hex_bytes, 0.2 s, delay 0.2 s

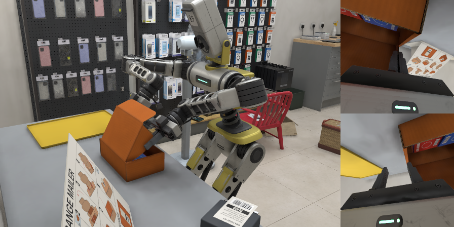R -184 485 1242, -58 75 -33, 49 -1 -87, 52. L -80 487 1006, -71 50 -50, 59 3 -81, 2. Base. Camera 602, 0 34 94, 100 -1 0

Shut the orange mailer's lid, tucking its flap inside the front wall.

6D47B96B06F68E8518872800800800800800800FF8800800800
